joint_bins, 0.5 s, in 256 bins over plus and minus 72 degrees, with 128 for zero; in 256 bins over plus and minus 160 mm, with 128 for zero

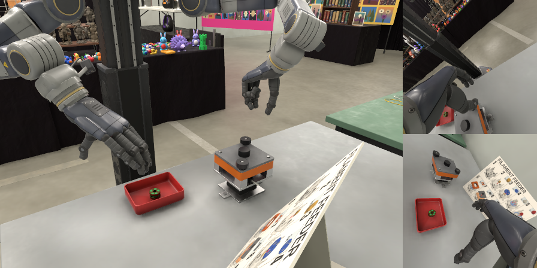R joints 77 60 -89 110 71 -65 -14, 439 -219 168, 0 0 -100, 73 68 0, 96, tips 16 -24 117, 21 117 118, 4 118 119, -12 118 115, -28 115 95. L joints 32 91 -104 73 120 -105 -137, 425 193 196, 0 0 -100, 100 5 0, 37, tips 15 -20 124, 24 -72 125, 6 -73 125, -10 -40 66, -21 -39 59. Torso joints 639. Base. Camera 955 -346 472, -75 49 -44, 55 84 0

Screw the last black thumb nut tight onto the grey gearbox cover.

128 129 129 128 129 127 129 255 128 128 128 128 128 128 128 128 128 128 128 128 128 128 128 146 130 129 134 132 131 135 99 128 128 128 128 128 128 128 128 128 128 128 128 128 128 128 125 128 128 128
